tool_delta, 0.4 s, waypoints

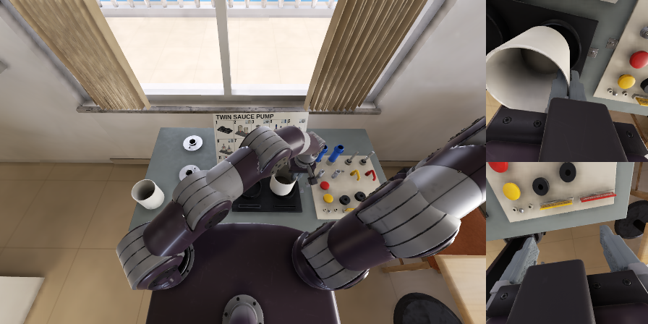R 526 648 263, 0 100 0, 100 0 -1, 94. L 218 724 376, -2 100 -1, 100 2 0, 7. Base. Head 0 58. Camera 860, 0 85 53, 100 0 0

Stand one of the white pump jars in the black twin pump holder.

R500499500 L503518529499501500493
